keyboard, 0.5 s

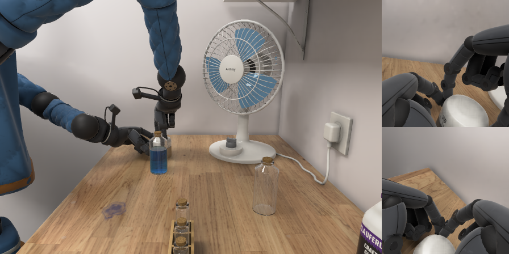R -86 240 820, -1 100 3, -19 -3 98, 38, tips 16 8 124, 26 79 125, 6 45 63, -14 43 56. L -107 279 821, 82 57 -7, -9 1 -100, 39, tips 17 -8 124, 27 -83 126, 6 -44 73, -13 -41 66. Camera 1210, 0 24 97, 100 0 0

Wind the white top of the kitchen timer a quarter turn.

R> x15 L> z9 thumb 0 -1 0 index 0 1 0
